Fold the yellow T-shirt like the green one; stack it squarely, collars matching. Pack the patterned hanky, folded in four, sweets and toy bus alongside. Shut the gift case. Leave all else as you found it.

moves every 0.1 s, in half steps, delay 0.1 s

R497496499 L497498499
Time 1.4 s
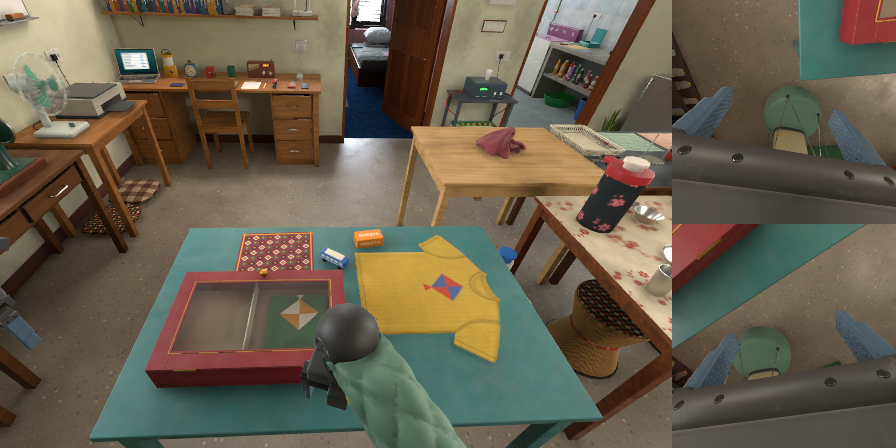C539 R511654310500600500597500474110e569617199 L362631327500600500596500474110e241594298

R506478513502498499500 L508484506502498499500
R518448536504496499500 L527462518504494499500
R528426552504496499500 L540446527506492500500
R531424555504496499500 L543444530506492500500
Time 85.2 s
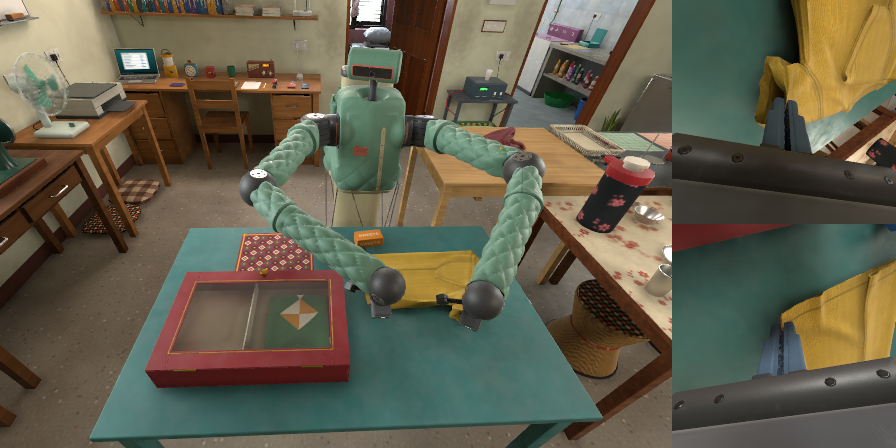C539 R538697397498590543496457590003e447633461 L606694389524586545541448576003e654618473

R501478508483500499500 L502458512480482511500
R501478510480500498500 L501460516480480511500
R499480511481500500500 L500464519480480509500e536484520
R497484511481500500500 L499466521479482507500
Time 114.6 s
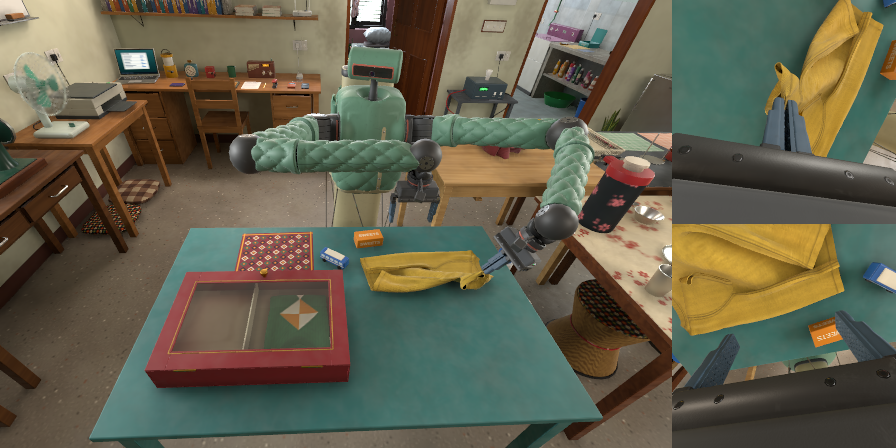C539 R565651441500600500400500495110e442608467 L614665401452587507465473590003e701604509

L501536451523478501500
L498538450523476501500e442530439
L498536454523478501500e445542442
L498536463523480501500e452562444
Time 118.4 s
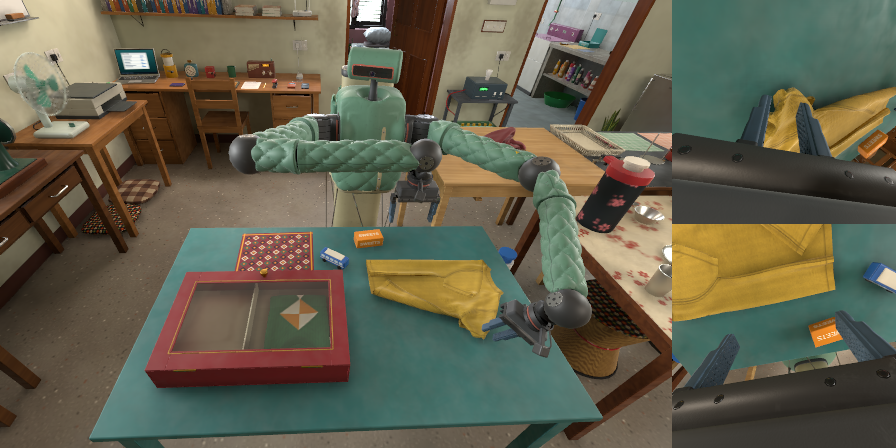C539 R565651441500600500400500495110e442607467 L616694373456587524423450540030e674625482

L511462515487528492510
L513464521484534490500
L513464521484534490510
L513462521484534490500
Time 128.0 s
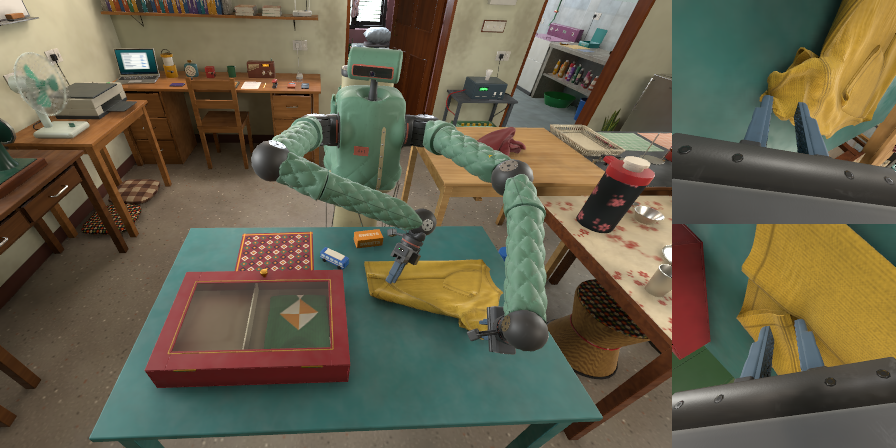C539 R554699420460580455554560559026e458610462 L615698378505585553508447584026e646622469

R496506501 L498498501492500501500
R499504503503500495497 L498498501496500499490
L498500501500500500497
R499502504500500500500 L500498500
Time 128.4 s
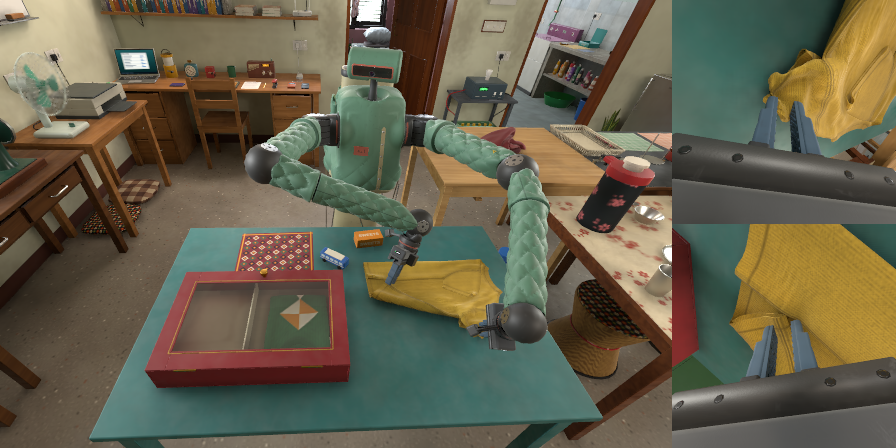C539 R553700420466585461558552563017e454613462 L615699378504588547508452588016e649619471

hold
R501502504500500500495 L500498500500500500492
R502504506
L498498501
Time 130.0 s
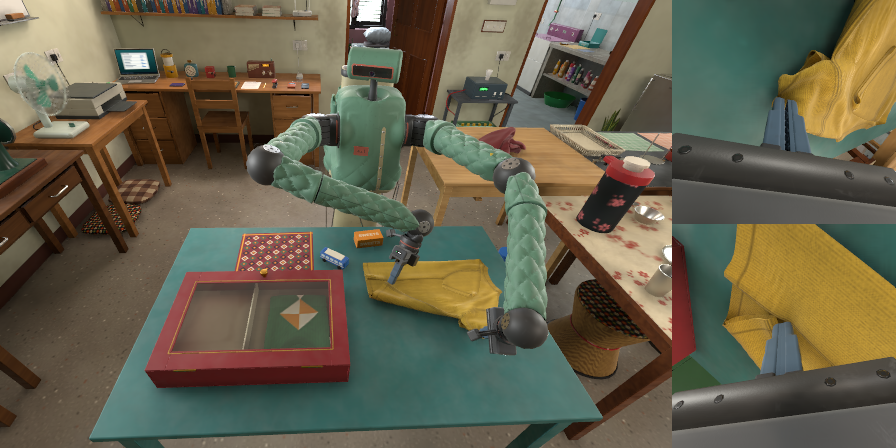C539 R555701421465585461557553563000e456613462 L615700376504588548508452587002e647622470

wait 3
R499492503504500494510
R499484503510500491516
R497478503511500490500
R497478503511500488517
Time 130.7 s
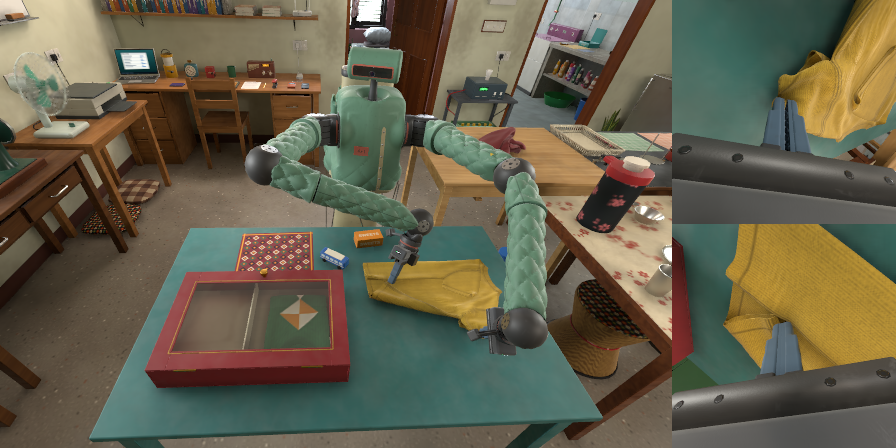C539 R554699421468588465559548565012e452614462 L615700376504588548508452587002e647622470

R496484501518498484500
R495492497524498477503
R496496495526498477500
R494496496527498474500
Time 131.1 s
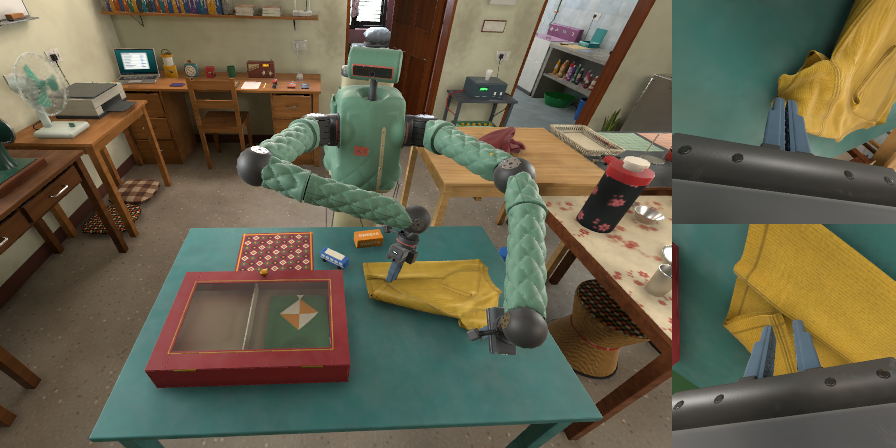C539 R554697421480595477563530571021e444618464 L615700376504588548508452587002e647622470

R497494497527498474500
R495494497525498475505
R497494499527498474500e478544503
R497494497526498477500
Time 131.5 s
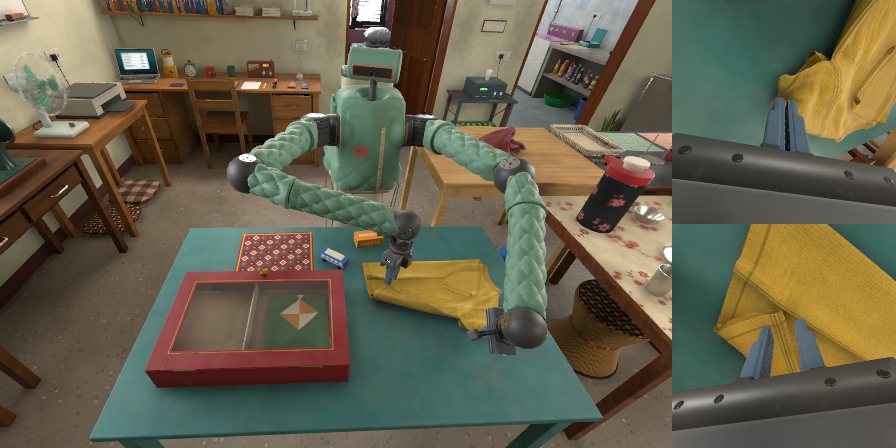C539 R554697420495600494565508575026e438624465 L615700376504588548508452587002e647621470

R497500499517498486500
R499510503
R502514506
R501516504500500500500
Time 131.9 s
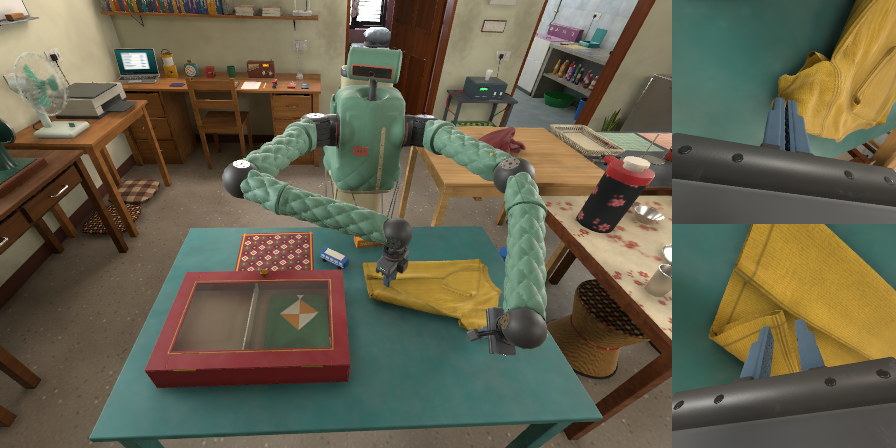C539 R553698420505600506564492576026e434629466 L615700376504588548508452587002e647622470

R501516504
R501514502
R501508502
hold
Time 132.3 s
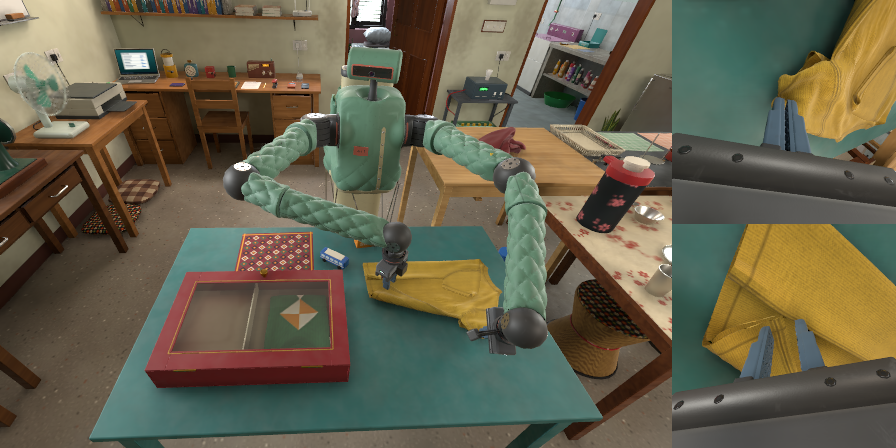C539 R553702420506600507564491576026e434631466 L615700376504588548508452587002e647622470

hold
R501500502500500500496
R500500500500500500492
hold
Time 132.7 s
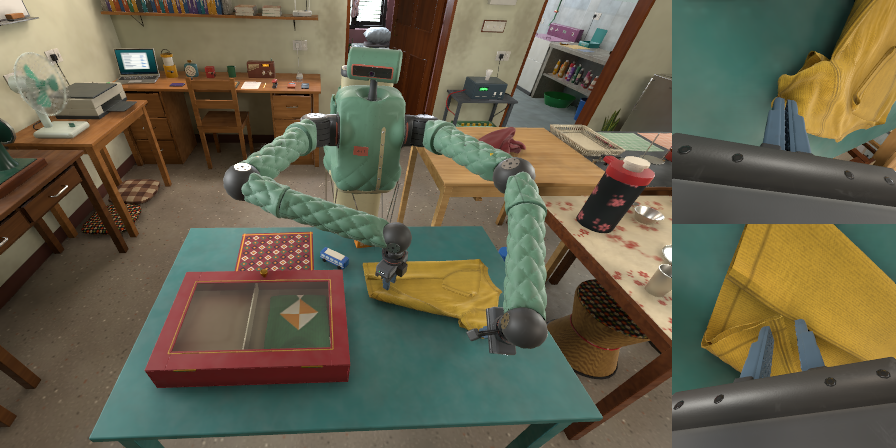C539 R553702420505600506564492576018e434631466 L615700376504588548508452587002e647622470

R498498501500500500497
R497498499
R497498499500500500497
hold
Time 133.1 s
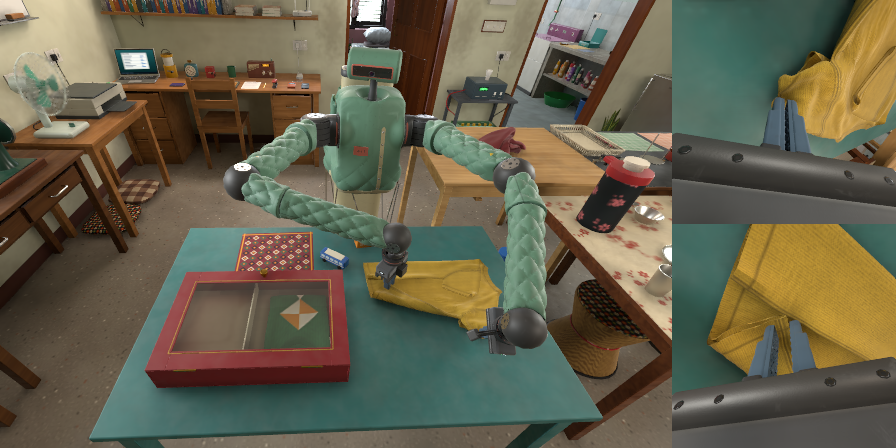C539 R553702419505600506564492576015e434631466 L615700376504588548508452587002e647622470

R498500501499500498497
R497500499
R497498499500500500500
hold
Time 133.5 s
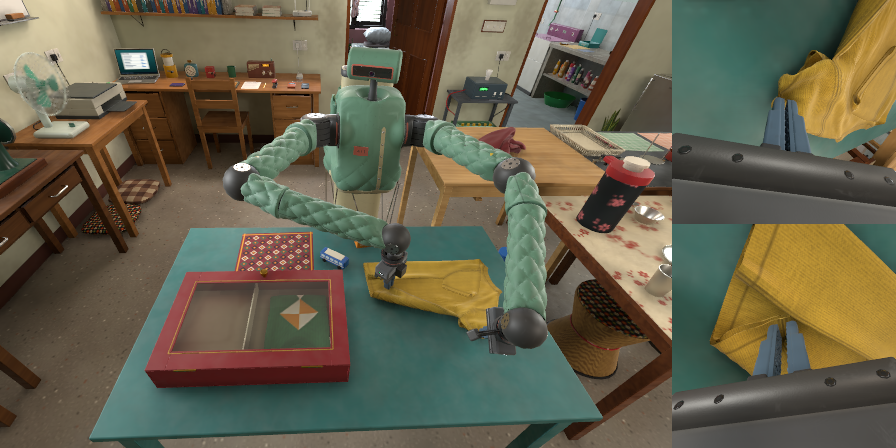C539 R553702419506600506564491576008e434631466 L615700376504588548508452587002e647622470

R497500499500500500497
hold
hold
R497498499
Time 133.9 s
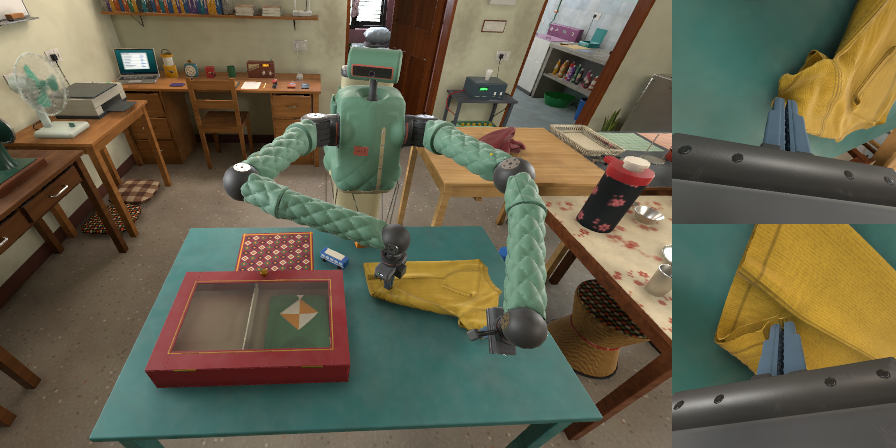C539 R552702418506600506564491576003e434631466 L615700376504588548508452587002e647622470

hold
R497500499
hold
hold
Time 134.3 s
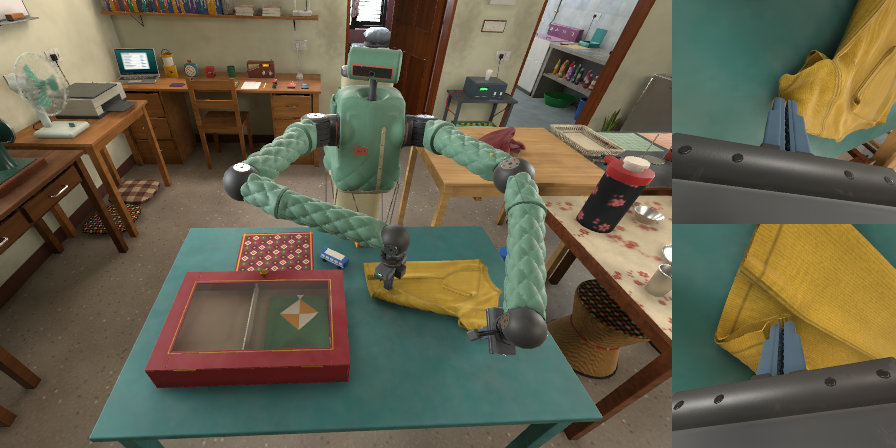C539 R552702418506600506564491576003e434631466 L615700376504588548508452587002e647622470

R498498501
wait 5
R497484499500494500500 L501494502
R496470495500490500500 L501492502498500501500
R496460495500488500500 L501490502
R494462496502488499500 L503490501
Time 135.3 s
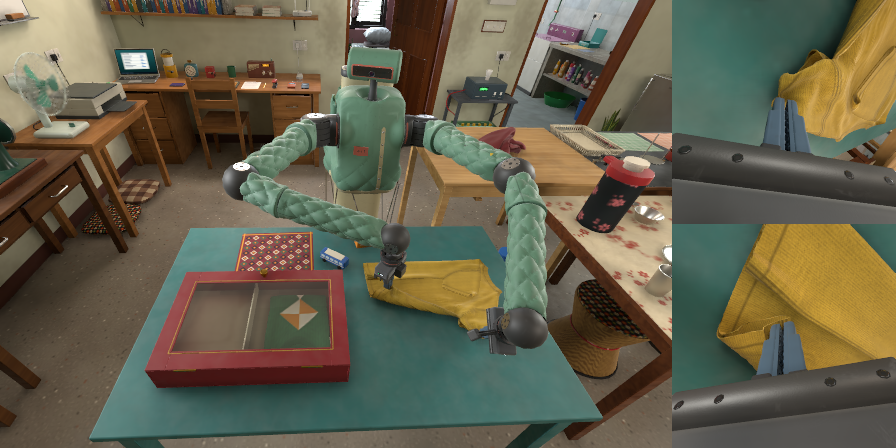C539 R551698417506600507561491579003e434629466 L615699376504588547508452588002e647621470

R492466490504484499500 L501490502
R491472484507480496500 L500492500
R488476483509480495500 L500494500
R488476483509480495500 L501494502
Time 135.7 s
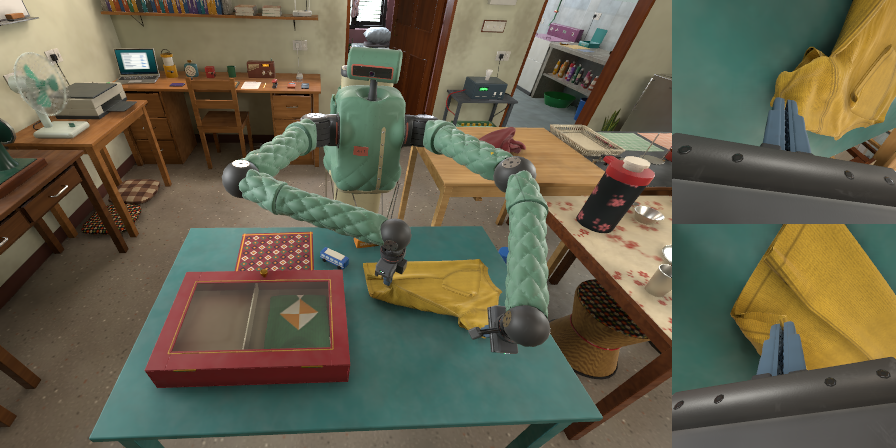C539 R550693415506599510552488585003e434629466 L615698375504588547508453588002e647621470

R488476483507480496500 L499492503
R490476482507478496500 L501490502
R489482478508478498500 L501492502
R489490472508476498500 L501492504
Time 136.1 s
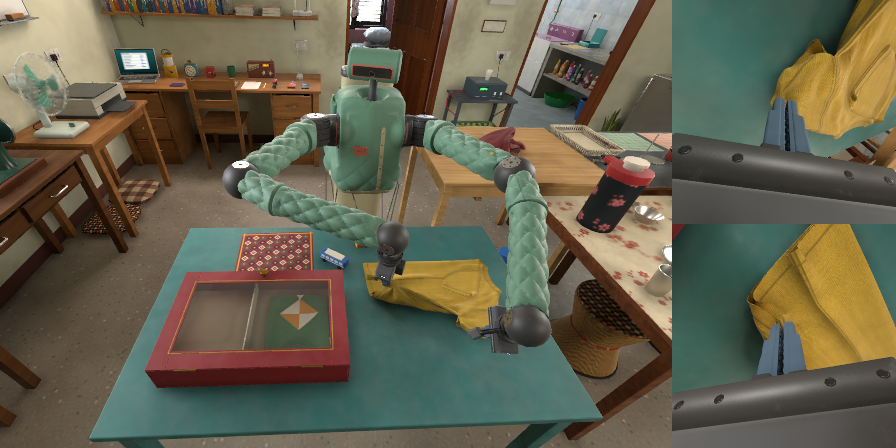C539 R547688410507598518536480591003e435629465 L615697375504588547508453588002e647621470

R488494470508476498500
R488494468510476497500 L501492502
R488490468508476498500
R488492470508476499500e545508483 L499492503
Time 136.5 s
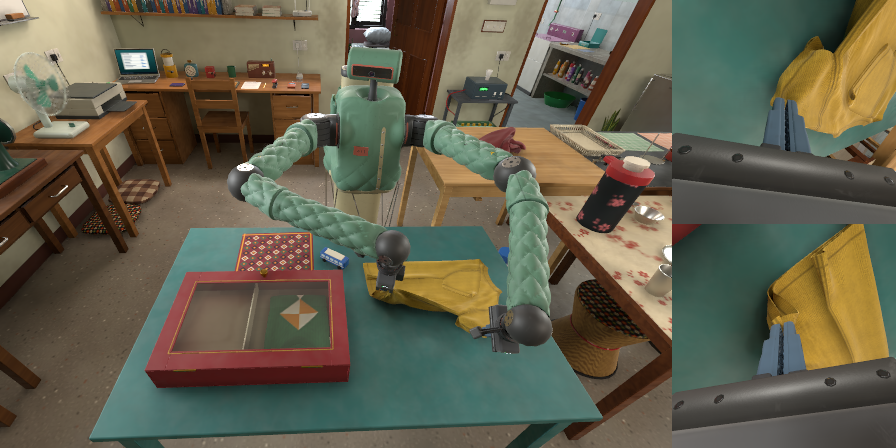C539 R545687404506597525522475594003e438631464 L615696375504588547508452588002e647620470

R490504470510476499500e553510481 L501492504
R493514465512476498500e560526478 L501492502
R495522464513476500500e567532478 L501492502
R495524466513478500500e569528480
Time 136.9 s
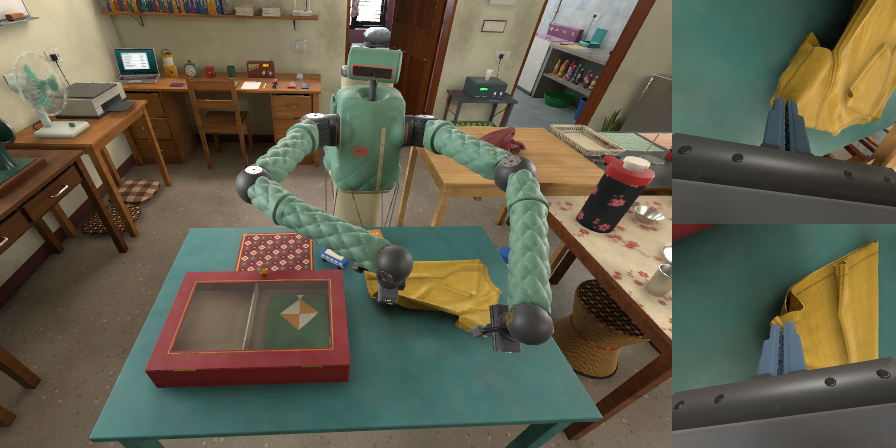C539 R543688396501594534503466594003e448633461 L615695375504588547508452588002e646620470

R498524475511486501500 L501492502
R499522484508494499500
R499522490506498500500 L499490504
R498520492504500501500 L499492504
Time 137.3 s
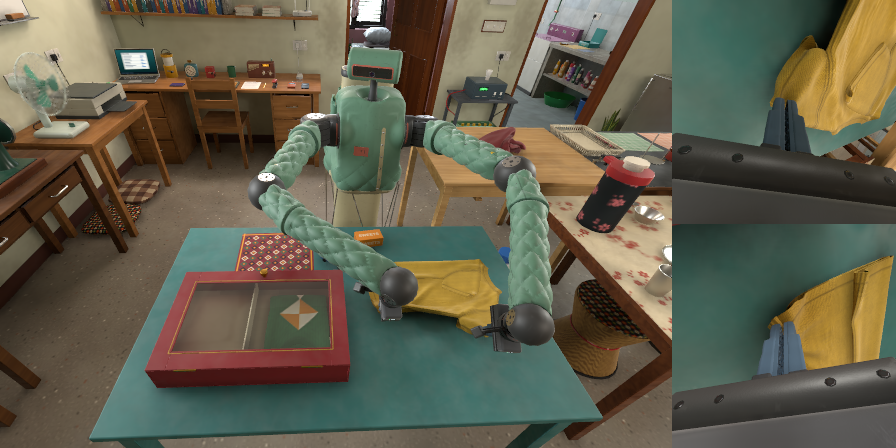C539 R543693391498591541495459591003e454635459 L615695374504588547508452588002e646620470

R499514496
hold
R501498502500500500500
hold
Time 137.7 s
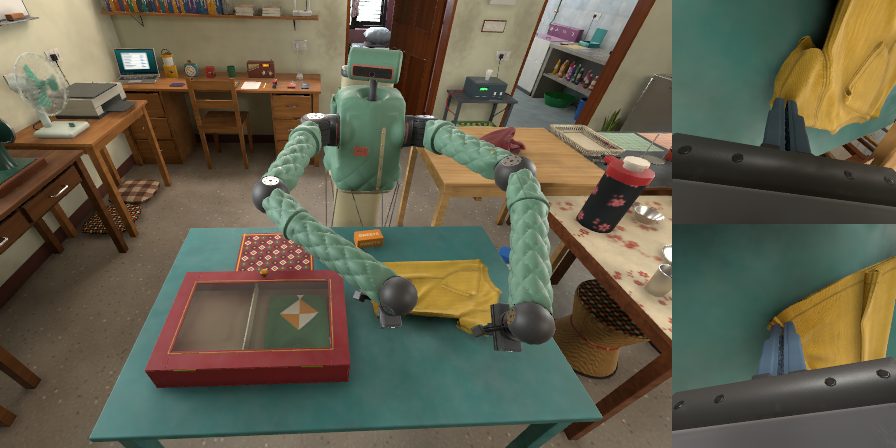C539 R543697389497590543495457590003e457638459 L615694375504588547508452588002e647619470

R499496503
hold
hold
hold
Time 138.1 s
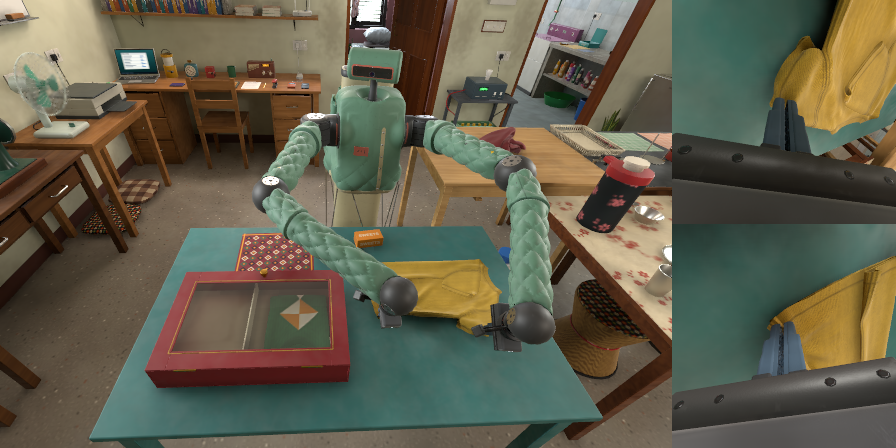C539 R543697389497590543495457590003e457638459 L615694375504588547508452588002e647619470

R497490503493500498500 L499482504492496501500e488502496
R497486503487500498500 L499468509484494501500
R496482508483500499500 L500454513479494501500
R499484511481500500500 L499460517479494501500
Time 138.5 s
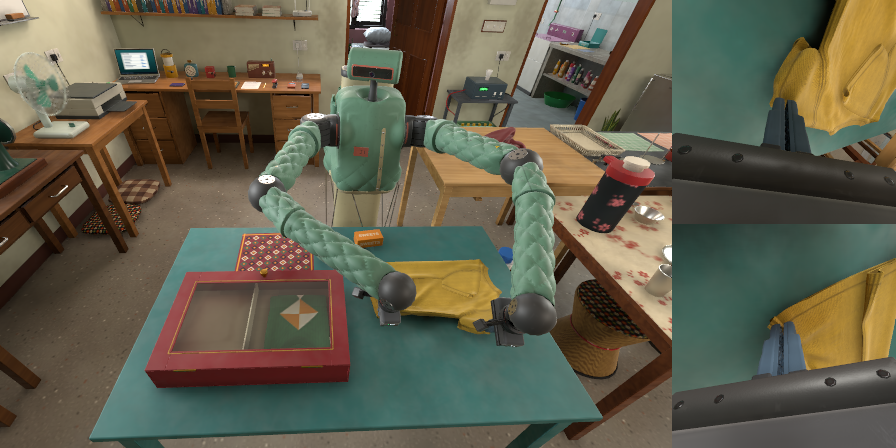C539 R543695389498593537495463593003e454636459 L615690375503591541506459591002e650614472

R498488507480500498500 L500462519479492501500
R499490509480500498500 L499466521480494502500e534474520
R499490511481500500500 L499466528480494502500
R498488513481500500500 L498468532479494501500
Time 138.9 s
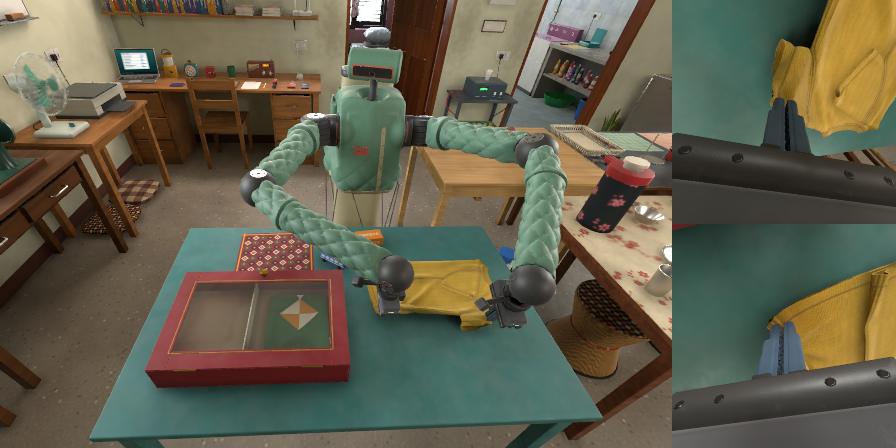C539 R542693391499597522495478597003e446632462 L615683380501597525501475597002e665602482

R499490515483500499500 L497470537479494501500
R497490516480500498500 L498472539479494501500
R499492517480500498500 L499476542481494500500e535478531
R498492520480500498500 L498478545479494501500e534474533
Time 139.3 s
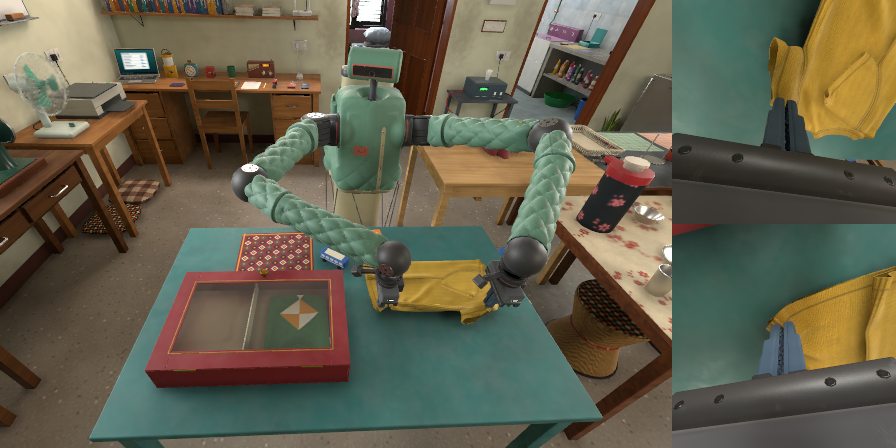C539 R542692394499599511495489599003e441631463 L615678386500599512498488599002e673597489

R498492520481500500500 L497480547479494501500e536482532
R498494520481500500500 L495484550481494500500e543504530
R498498520483500499500 L498490551481494500500e549520528
R498498520482500497500 L498494551479494499500e545514529
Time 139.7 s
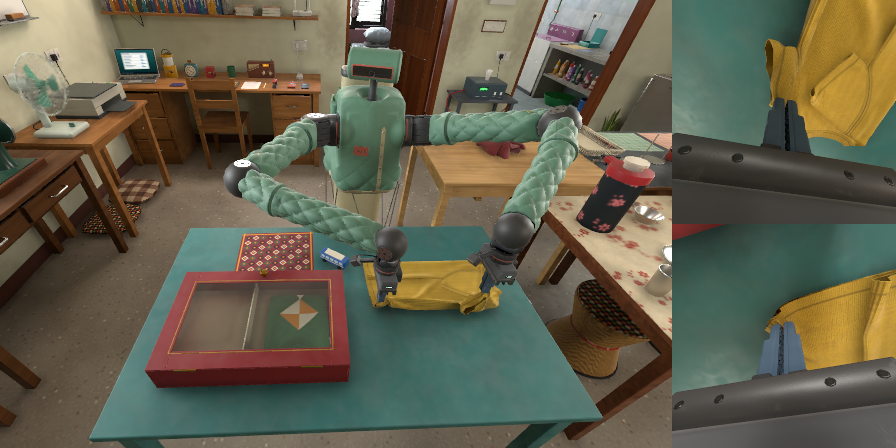C539 R542691398500600495495505600003e433628466 L614675398500600496493504600002e687592501

R499498521480500498500 L497496549479494499500e535502529
R497498522481502500500 L496500552480494498500e528496527
R497500522481500500500 L496504552480494498500e525498524
R498500520481500500500 L497506549480494498500
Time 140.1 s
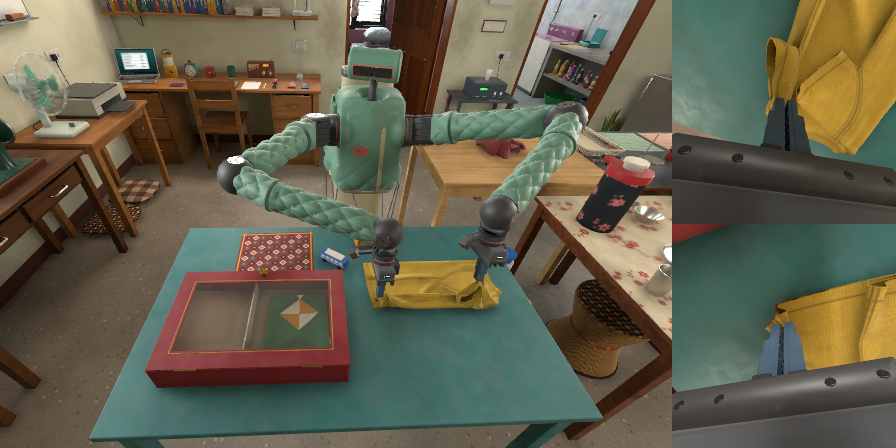C539 R542691402501598482495518598003e428627469 L614675408502598480489520597002e696590510

R497504518481500500500 L497512547480494498500e526520517
R497504518483500499500 L496514546480494498500e532536513
R497506518482500497500 L497520543480494498500e527534510
R499506517480500498500 L498520539480494498500
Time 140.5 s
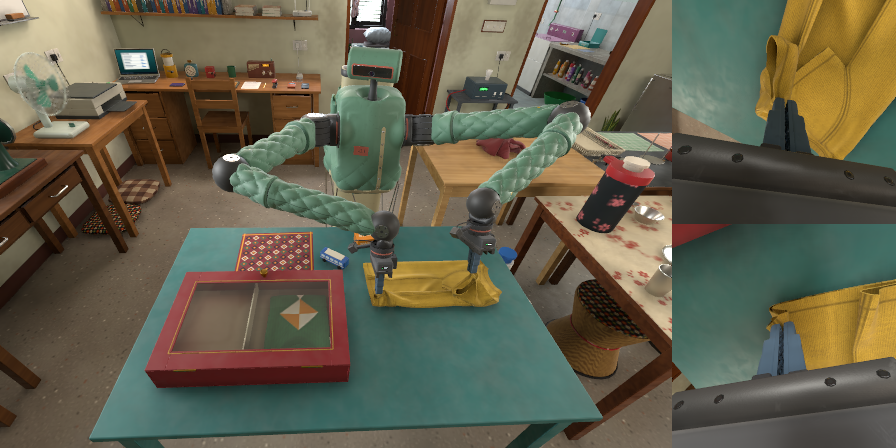C539 R542692405501596471495530595003e425627470 L613678416504595468485532594002e701592514

R497508518481500500500 L498524539480494496500
R499506515481500500500 L495524535480494496500
R497506511481500500500e496506501 L497528530480494496500e511534494
R497508511480500498500e496506501 L498532526480494496500e514550491
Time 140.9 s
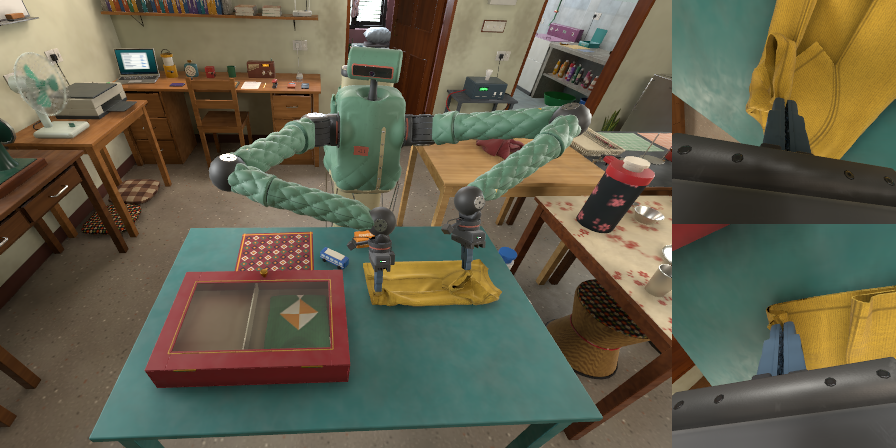C539 R542695408502590456495544590003e422627472 L613685424509588453482547586002e706597518

R499508509480500498500 L499534521480494496500e508550487
R499510509481500500500 L497534518479494494500
R497510505481500500500 L497532511479494494500
R497508503483500499500 L497532509482494495500
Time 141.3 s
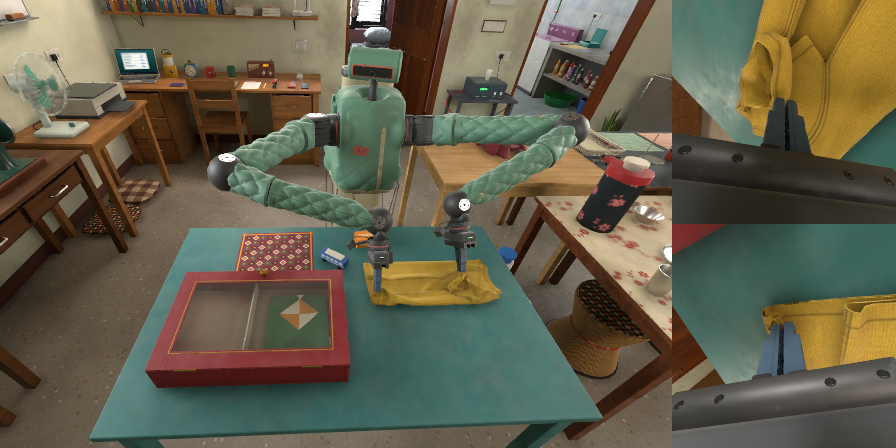C539 R542697410502584445495555584003e420628473 L613691427514581443480558579002e708603517

R497506503489500499500 L497520505487496498500
hold
hold
hold
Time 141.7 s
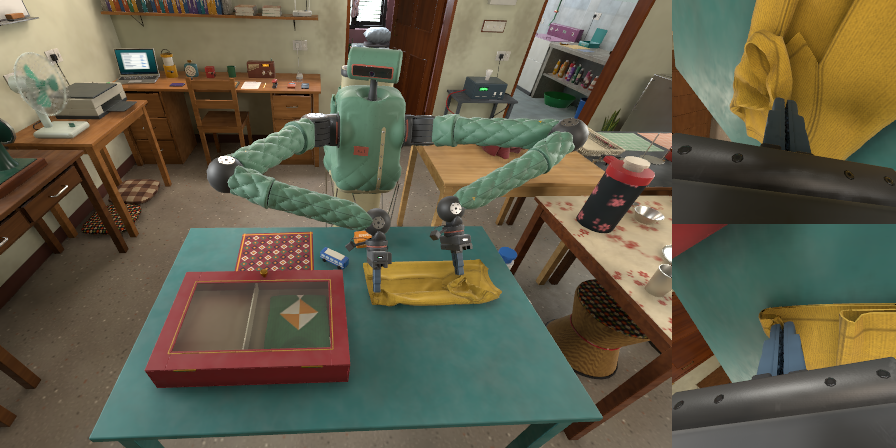C539 R542698410503580440496560580003e420630473 L612695428516576437480565574002e708607516

hold
hold
L498498501
L500498500
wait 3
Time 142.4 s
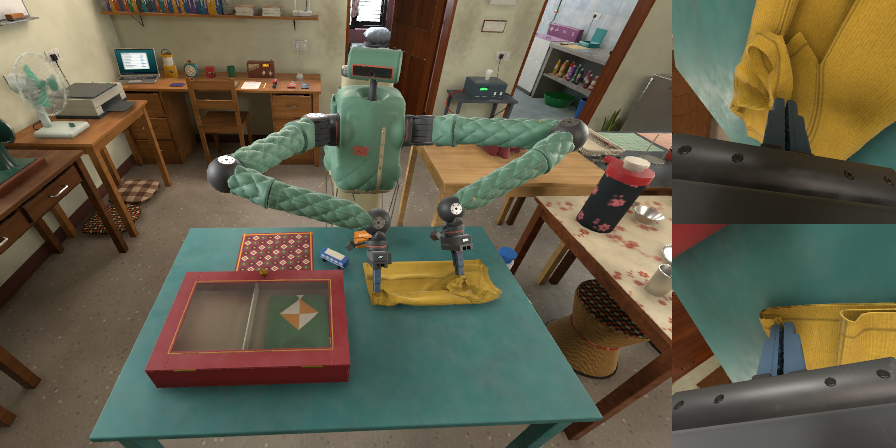C539 R542698410503580440496560580003e420630473 L613695427516576438480564574002e708607516

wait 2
R500498506496500499500 L497498505499500498500
R499500511493500498500 L498500507
R497500511493500498500 L499500509
R497500511494500500500 L499500509497500499500
R497500511492500501500 L499500509
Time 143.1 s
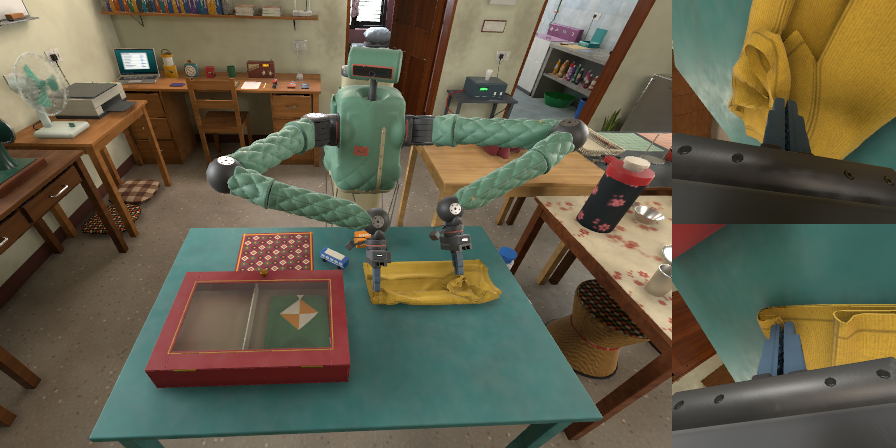C539 R541698411504578437496563577003e419630473 L613696428517576437480565574002e708607516

R497500511491500499504 L501500508497500499505
R499500509
R497498505500500500506 L499496504499500498505
L497496503
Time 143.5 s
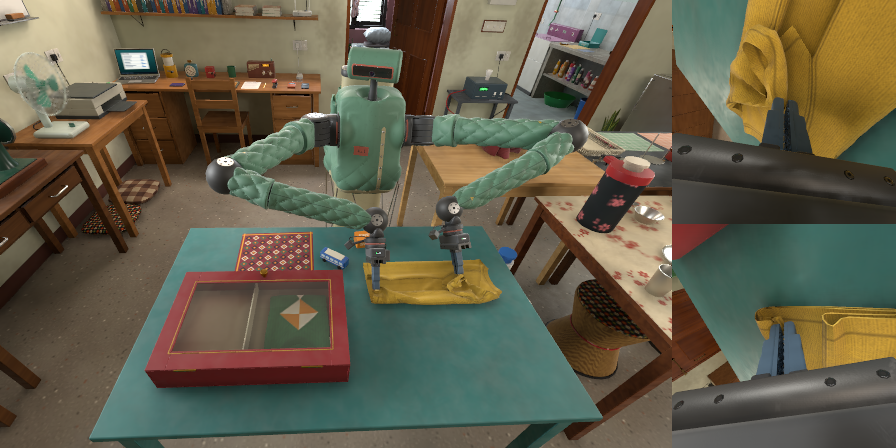C539 R542699413504575434496566575007e418631473 L613696430517575436481566573007e709608516

R498496501500500500505 L497496503500500500505
hold
R499496504
R499492509 L496490508
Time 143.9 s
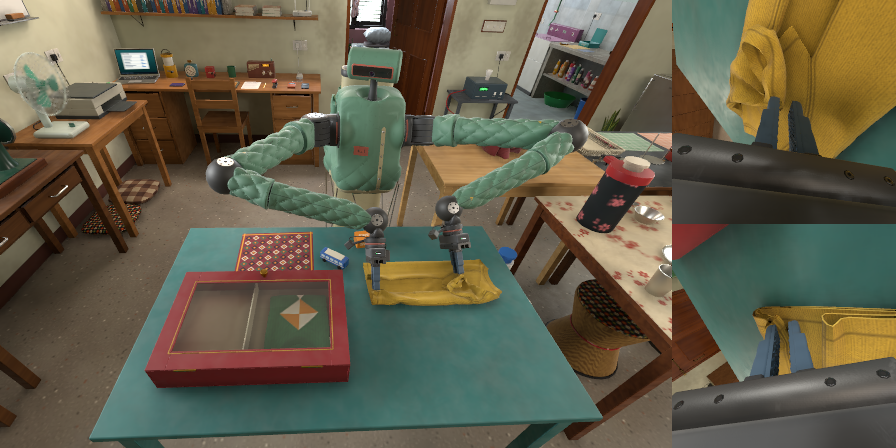C539 R541699413504575434496566575012e418631473 L613696430517575436481566573012e709608516

R498486513 L496482514
R496482514 L495478518
R499482515 L494480519e497492499
R499484515 L494480519e495490497
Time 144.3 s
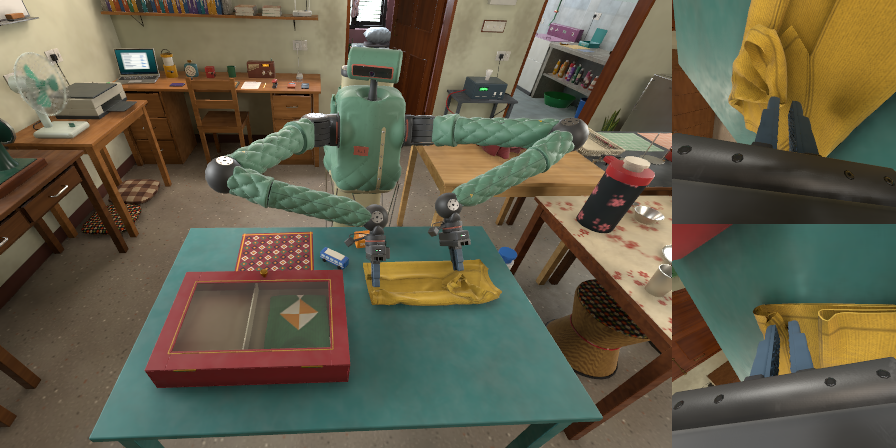C539 R541697415504575434496566575012e418630474 L612694432517575436481566573012e709607517

R499482515500500500509 L495478518502502499509e499490503
R497470516506500500500 L496468520506508500500e507486515
R498456520513500500518 L499456521511514503518e513482527
R497448522517500501500 L501448521516516503500
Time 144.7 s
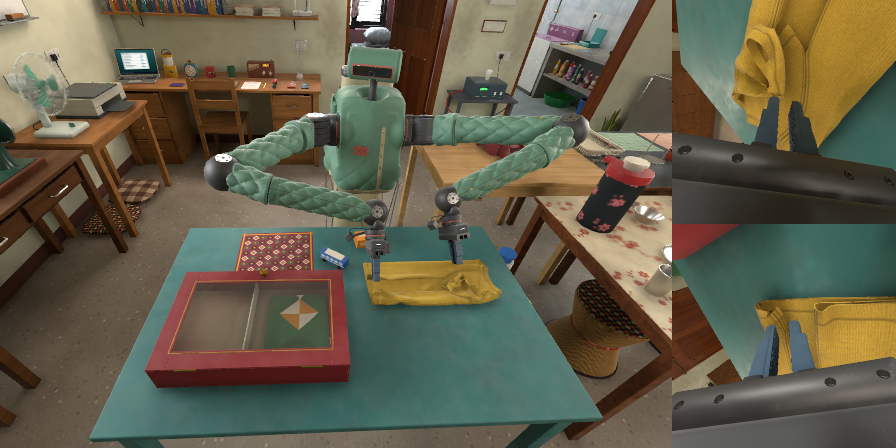C539 R541693418504576435496565576021e417628474 L611690435516576438482564574021e710604520

R498452520515500501500 L501450521516516503500
R497470511511500501500 L498468513
R499488504 L497486505
Re505500496 L498498501502500499500
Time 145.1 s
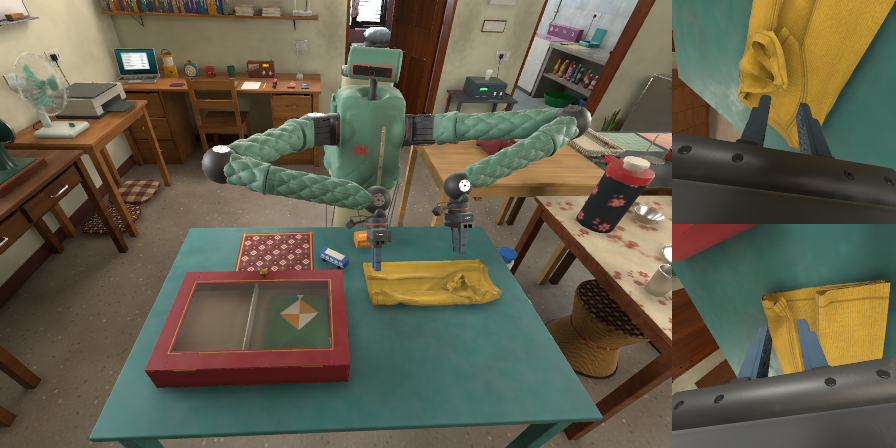C539 R541684421503582444496557582030e416623476 L612681439508582444489557581030e714600527

hold
hold
hold
hold
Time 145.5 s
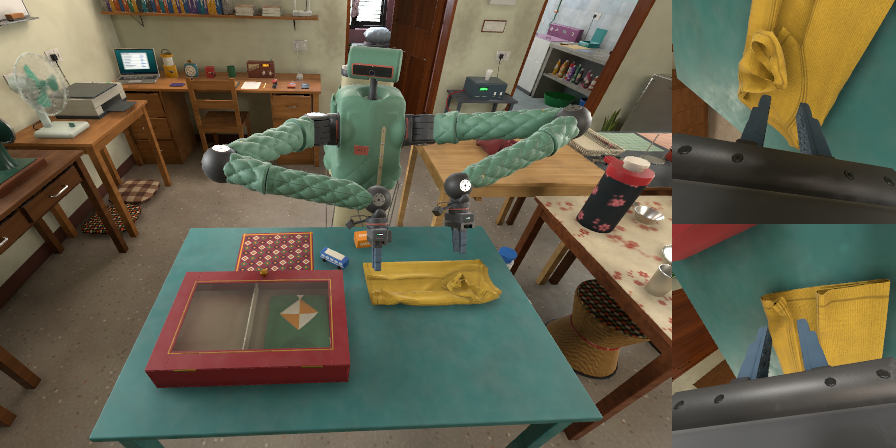C539 R541685421503583444496556582030e417622475 L612681439508583444489556582030e714599527

hold
R496496501
hold
hold
hold
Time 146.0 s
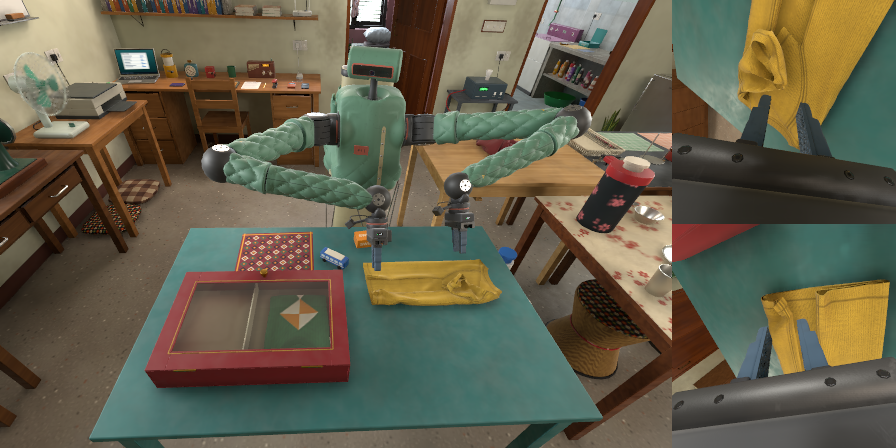C539 R541684421503583444496556582030e416622476 L612681439508583444489556582030e714599527

R509486508503486503506 L503490497504502501506
R517476513507472508513 L508484493511502501513
R522468516510466511500 L510480491513502502500
R522470516510464511512 L510480491513502502507
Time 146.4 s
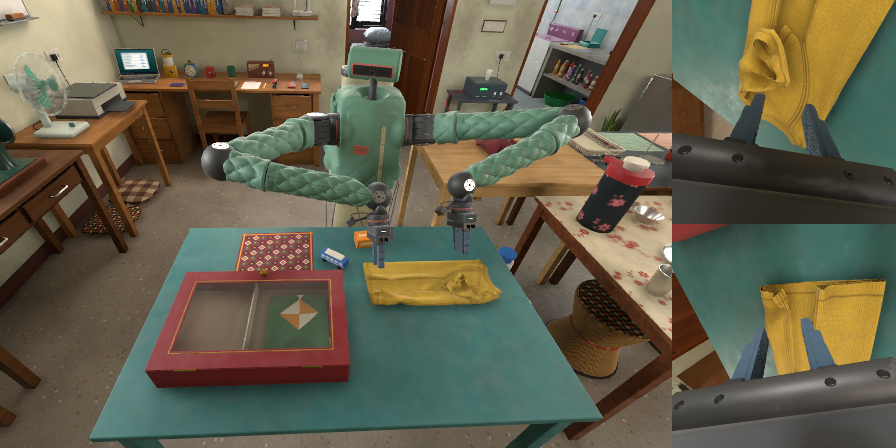C539 R543681423507584447483554583043e416620476 L613679438507585448489552585043e714599528

R520470515510464511500e512480498 L510480491515502499500
R520472515510464511507e512480498 L510480492515502499506e489490493
R520472517511466509500e515484495 L508482493513502502500
R520470517511466509506 L510480491513502502507
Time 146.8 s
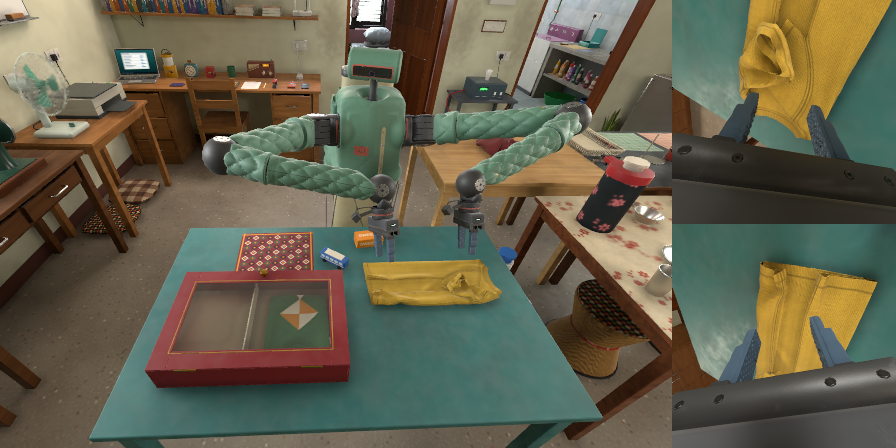C539 R548676425512589456458545579057e418615476 L615676436506590457490543590056e714597529

R520470517510464511500 L510480492513502500500
R520470517510464511507 L510480492513502500507
R518470515510466511500 L508480493513500502500
R518470515510466511507 L510480491513500502506
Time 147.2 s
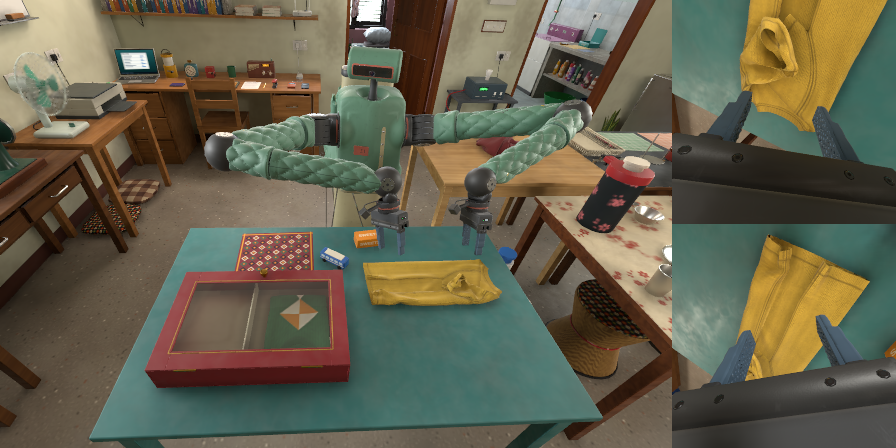C539 R552670428514593466436535568070e421611475 L618673434504594466491534594070e714596529

R518470517509466510500 L508480491513502500500
R520468517511464509506 L510482492515502499507
R518470515512466511500 L510482492515502501500
R518470515510466511507e534488487 L510480492513502502507
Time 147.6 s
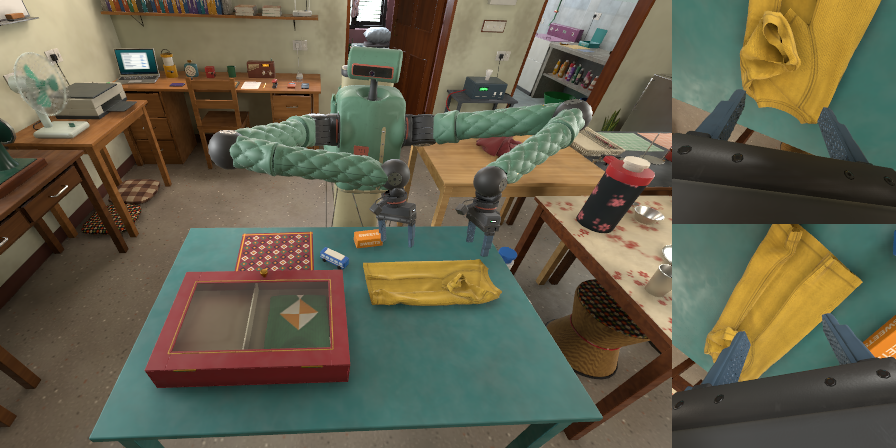C539 R557664432514597478416523550083e427608473 L621669431503597477492523597083e712595527

R518470517510466511500 L510480492513502500500e484492482
R516470518510466511507 L508478493513502500506
R514470517509464510500 L508478491513502500500
R516470516509464510506 L510480491513502502507
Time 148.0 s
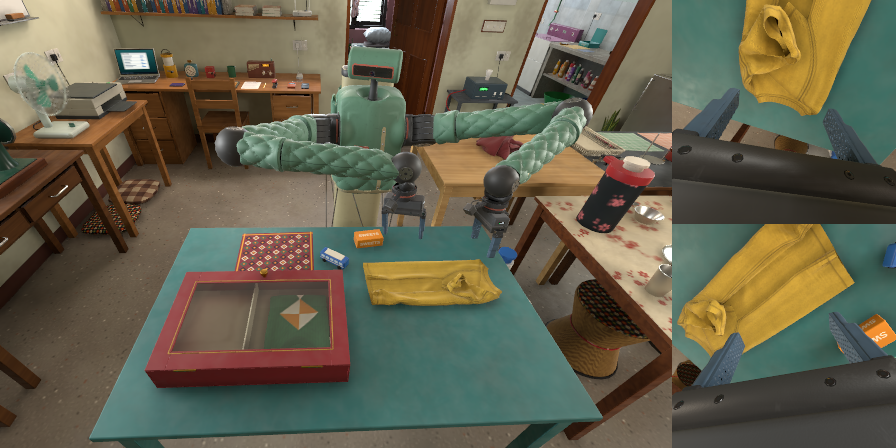C539 R561659435510599487406514531097e431605472 L623666430502599485493515599096e711593527

R515470514510466511500 L510480492513502502500
R518470515510466511507 L510480492513502502507
R516468516510466511500 L510480492515502499500
R513472515509468510500 L506480494513502500500
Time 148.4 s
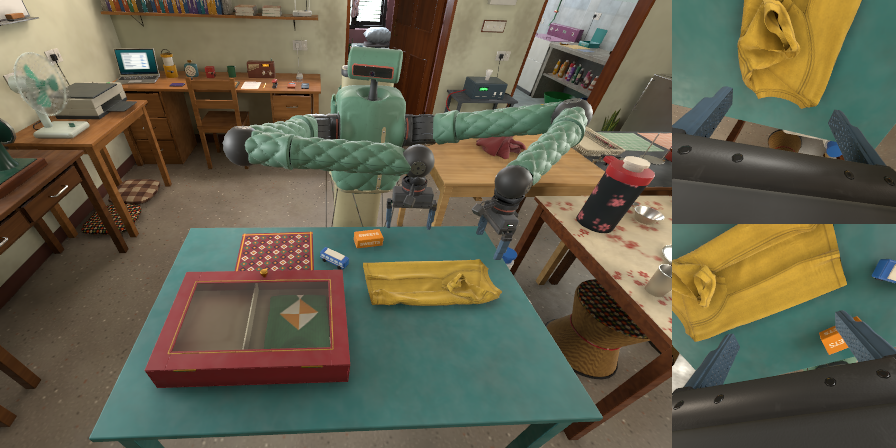C539 R565652438503600497400503504110e440602469 L626662427500600497495503600110e709593524

R508482510506480506500 L503486497
R502492506 L500492500502500499500
hold
hold
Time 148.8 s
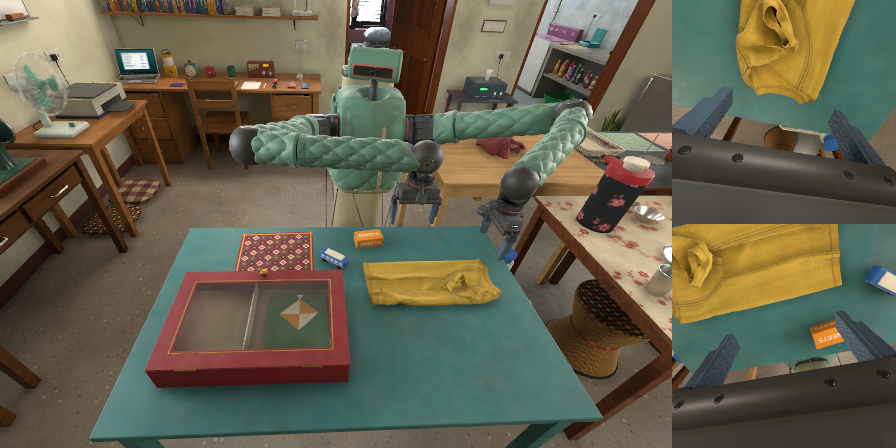C539 R566650439500600500400500495110e443602468 L626660427500600500495500600110e708592523

L499496503500500500500
hold
L495506497500498500482
L487522487503492501500e479508469
